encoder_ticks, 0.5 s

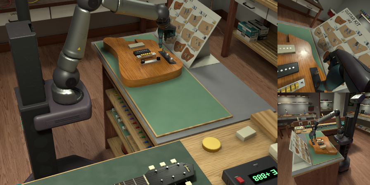R joints -8 21 -5 88 38 47 -62, 592 127 981, 2 2 -100, 71 71 3, 41, tips 15 8 124, 15 85 125, 6 44 74, -10 40 66, -22 39 59. Torso joints 557. Base. Camera -184 -1321 1831, 33 74 -58, 92 -39 2
1962,2289,1993,3046,2477,2579,1345,41,15,8,124,15,85,125,6,44,74,-10,40,66,-22,39,59,557,0,0,2048

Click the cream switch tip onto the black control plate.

1941,2173,1978,3006,2399,2706,1462,41,15,8,124,15,85,125,6,44,74,-10,40,66,-21,39,59,557,0,0,2048
